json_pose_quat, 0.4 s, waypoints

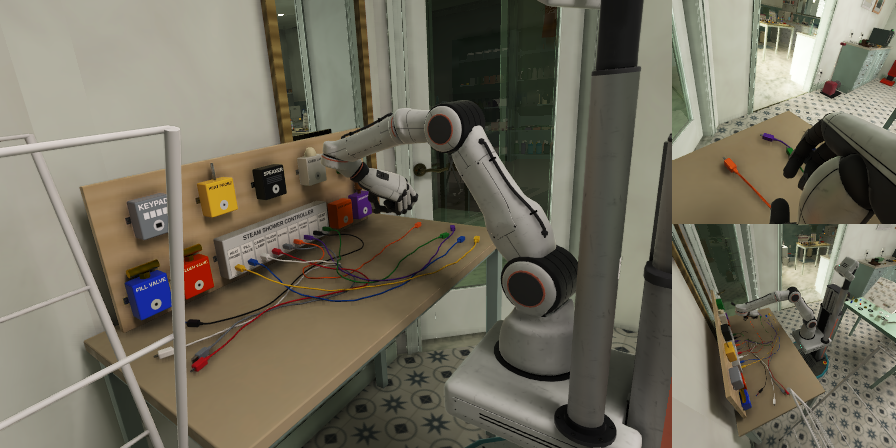R 585 -280 93, 15 -39 -91, -88 -47 5, 16, tips 24 40 155, 24 93 157, 9 61 105, -14 57 94, -30 55 85. Base. Camera -161 821 485, 65 -70 -30, -75 -65 -10
{"arm": {"position": [0.585, -0.280, 0.093], "rotation": [0.132, 0.841, -0.497, 0.169], "gripper": 0.016, "thumb": [0.024, 0.040, 0.155], "index": [0.024, 0.093, 0.157], "middle": [0.009, 0.061, 0.105], "ring": [-0.014, 0.057, 0.094], "little": [-0.030, 0.055, 0.085]}, "base": [0.000, 0.000, 0.000]}

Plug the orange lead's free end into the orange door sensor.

{"arm": {"position": [0.591, -0.404, 0.041], "rotation": [0.136, 0.769, -0.601, 0.170], "index": [0.024, 0.094, 0.157], "ring": [-0.014, 0.057, 0.093]}}
